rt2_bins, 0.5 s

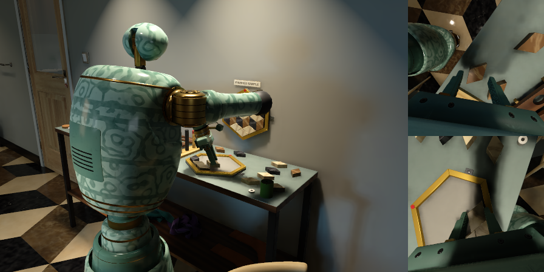R 401 -103 818, 19 -33 -93, -86 -50 0, 37. L 358 264 807, 0 0 -100, 91 42 0, 56. Base. Camera -585 -864 1305, 74 61 -29, 64 -77 0

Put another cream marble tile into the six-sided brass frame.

0 124 128 118 128 128 130 192 128 128 114 128 128 128 124 128 128 128
